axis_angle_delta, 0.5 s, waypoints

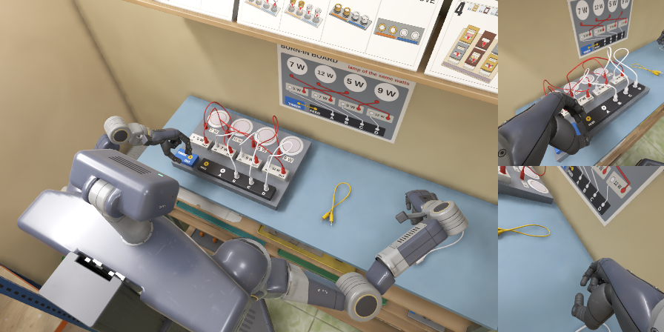R 543 -517 74, 0 0 -100, 87 49 1, 6, tips 18 32 107, 18 62 108, 6 44 74, -10 40 66, -22 39 60. L 386 214 159, -8 -41 -91, -97 23 -2, 26, tips 15 -26 124, 24 -67 125, 6 -67 125, -10 -40 66, -21 -39 60. Base. Camera -112 -419 1202, 44 33 -83, 47 -88 -9

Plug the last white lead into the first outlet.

right position: 0.1 -0.1 -0.1; rotation: 0.77 0.52 -0.38 0.7; gripper: 0.6; thumb: 0.0 0.0 0.0; index: -0.1 0.1 0.0; middle: -0.1 0.0 0.0; ring: 0.0 0.0 -0.1; little: 0.0 0.0 -0.1
left position: -1.8 -0.1 1.0; rotation: -0.44 0.25 -0.86 10.3; thumb: 0.0 0.0 0.0; index: 0.0 -0.1 0.0; middle: 0.0 0.0 0.0; ring: 0.0 0.0 0.0; little: 0.0 0.0 0.0
base: 0.0 0.0 0.0
